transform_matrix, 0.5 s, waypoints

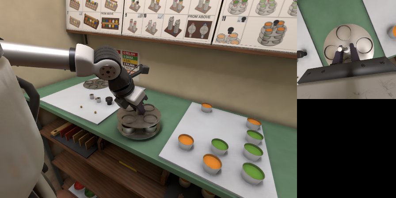R 648 114 81, 52 -11 -85, -19 -98 0, 21. Camera 274 -114 364, 78 40 -48, 48 -88 5
matrix: 0.832 -0.193 0.521 0.648 -0.161 -0.981 -0.107 0.114 0.531 0.005 -0.847 0.081; gripper: 0.021

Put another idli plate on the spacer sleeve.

matrix: 0.831 -0.193 0.522 0.648 -0.162 -0.981 -0.106 0.114 0.533 0.004 -0.846 0.078; gripper: 0.010
